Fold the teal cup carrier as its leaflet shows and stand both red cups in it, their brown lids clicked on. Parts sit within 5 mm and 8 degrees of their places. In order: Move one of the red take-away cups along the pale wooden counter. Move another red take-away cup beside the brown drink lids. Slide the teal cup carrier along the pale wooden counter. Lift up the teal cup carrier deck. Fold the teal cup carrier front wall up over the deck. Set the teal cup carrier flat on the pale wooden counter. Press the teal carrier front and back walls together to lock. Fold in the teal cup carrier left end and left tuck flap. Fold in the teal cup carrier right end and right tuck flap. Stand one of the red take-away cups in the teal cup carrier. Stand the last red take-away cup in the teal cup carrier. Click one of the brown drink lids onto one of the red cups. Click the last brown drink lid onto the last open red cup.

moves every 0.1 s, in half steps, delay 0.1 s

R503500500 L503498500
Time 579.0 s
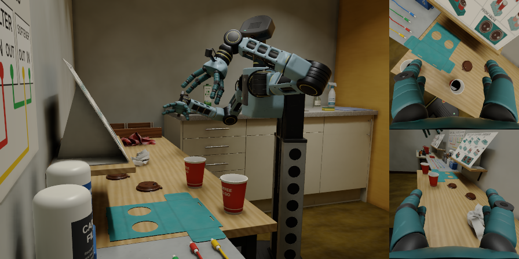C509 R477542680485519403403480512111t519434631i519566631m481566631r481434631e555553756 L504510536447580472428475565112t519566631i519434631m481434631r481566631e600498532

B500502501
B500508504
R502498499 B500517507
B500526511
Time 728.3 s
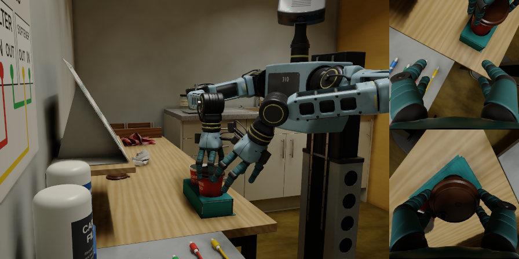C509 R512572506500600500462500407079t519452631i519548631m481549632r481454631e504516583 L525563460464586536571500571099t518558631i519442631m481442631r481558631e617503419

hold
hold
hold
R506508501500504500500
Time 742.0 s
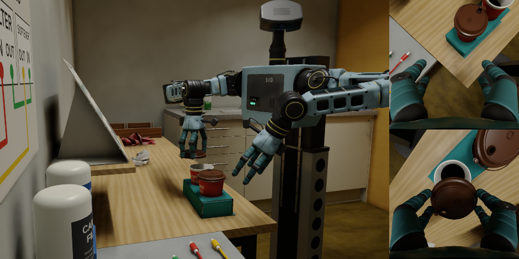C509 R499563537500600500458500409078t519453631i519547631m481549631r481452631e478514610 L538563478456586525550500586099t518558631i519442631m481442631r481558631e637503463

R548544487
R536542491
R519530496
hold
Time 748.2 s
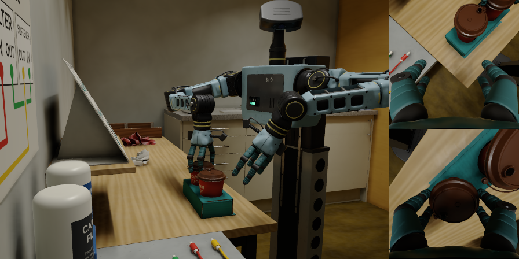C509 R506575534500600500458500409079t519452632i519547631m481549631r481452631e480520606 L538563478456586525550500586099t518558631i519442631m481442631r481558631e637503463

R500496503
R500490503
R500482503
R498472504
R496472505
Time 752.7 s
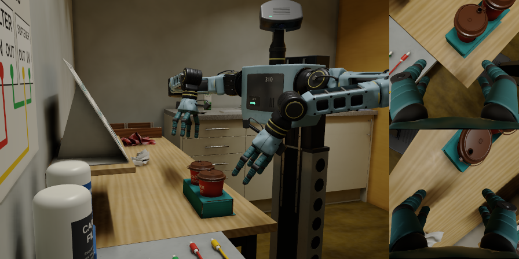C509 R491551565490598482455479413100t518442631i519558631m481558631r481442631e480508648 L538563478456586525550500586099t518558631i519442631m481442631r481558631e637503463

hold
hold
hold
hold
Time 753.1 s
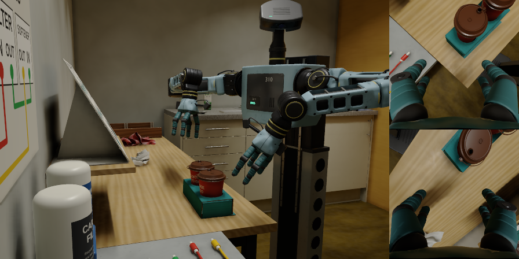C509 R491551565490598482455479413100t518442631i519558631m481558631r481442631e480508648 L538563478456586525550500586099t518558631i519442631m481442631r481558631e637503463

done
